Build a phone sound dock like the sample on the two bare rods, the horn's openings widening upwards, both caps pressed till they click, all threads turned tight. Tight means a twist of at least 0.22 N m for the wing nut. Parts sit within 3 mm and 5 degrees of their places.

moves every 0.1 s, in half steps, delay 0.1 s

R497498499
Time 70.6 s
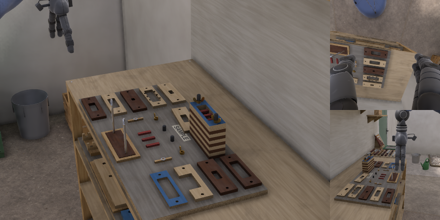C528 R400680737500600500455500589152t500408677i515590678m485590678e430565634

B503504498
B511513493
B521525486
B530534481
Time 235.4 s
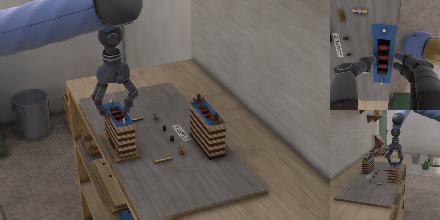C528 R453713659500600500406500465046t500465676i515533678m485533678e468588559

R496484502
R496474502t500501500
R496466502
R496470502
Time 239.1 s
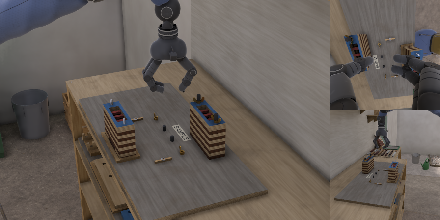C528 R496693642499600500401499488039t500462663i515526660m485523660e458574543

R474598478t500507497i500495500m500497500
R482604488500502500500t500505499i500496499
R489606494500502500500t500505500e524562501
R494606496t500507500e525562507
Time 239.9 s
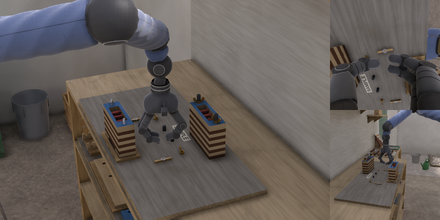C528 R491735636500600500400499490017t500478659i515518660m485518660e467598544

R497532499t500502500i500500501m500499500e508554488
R497512499t500503499i500498499m500498499e503528492
Rt500502500i500501500m500501500e501514497
R497494503i500501500
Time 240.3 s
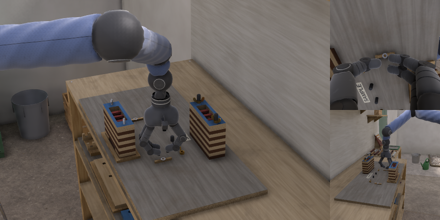C528 R491742636500600500400500491013t500481658i515516660m485516659e468604543

R497496503
R496506502
R496520502
R496528502
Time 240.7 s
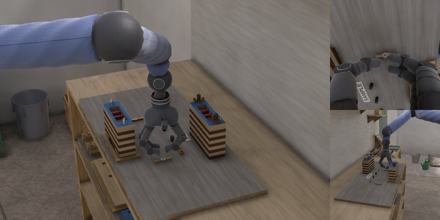C528 R491743636500600500400500490013t500481658i515517660m485517660e469606543

R498524501
R498514501
hold
hold
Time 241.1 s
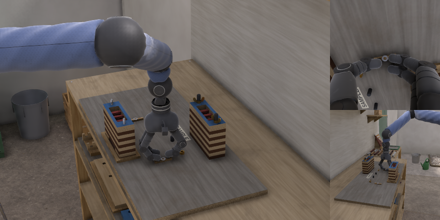C528 R491748636500600500400500490013t500481658i515517660m485517660e469608544

hold
hold
Rt500505500i500495500m500496500
hold
Ri500495500m500496500
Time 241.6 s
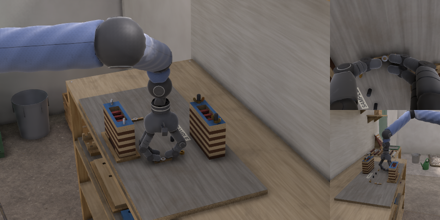C528 R491748636500600500400500490010t500483658i515515660m485516660e469608544

Rt500499500i500499500m500496500
Rm500496501
Rm500496501
Rm500495500
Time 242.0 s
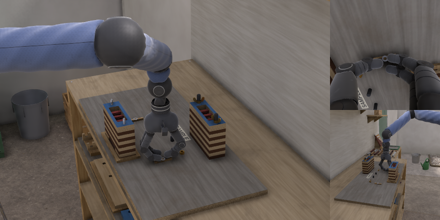C528 R491748636500600500400500490006t500483658i515514660m485511660e469608544

Rt500502499i500498499m500499499
Rt500504499i500497499m500499499
Rm500500499
Ri500496499
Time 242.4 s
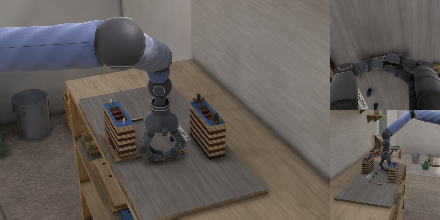C528 R491748636500600500400500490004t500484659i515514660m485508660e469608544

hold
Ri500496498
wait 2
R498476501
R496452502
R497422503e488460486
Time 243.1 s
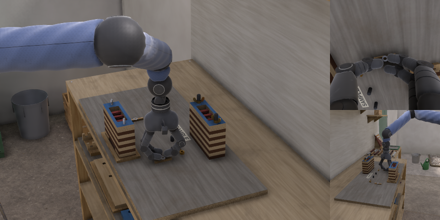C528 R491744636500600500400500490004t500484659i515514661m485508659e469606542

R493404503e484448487
R483396505500496500500e482444488
R470400510498494501500e483448490
R452410515498490501500e486454497
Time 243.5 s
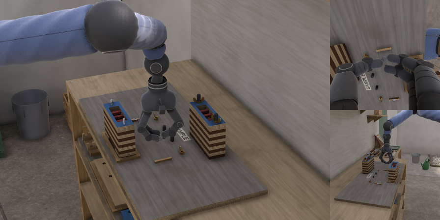C528 R488724637501600501401501488004t500484659i515514661m485508659e465594539

R434424523498486501500e488460503
R418442527498480501500e492466507
R409458531499478503500e495472515
R408468529499480503500
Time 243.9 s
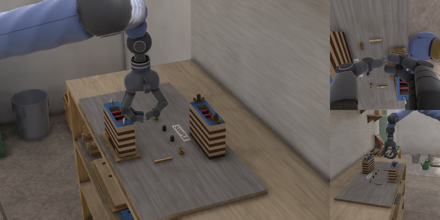C528 R473711642501600500403501476004t500484659i515514661m485508659e463586541

R418474527498482501500
R439488520501486502500
R460500514501490502500
R481504506
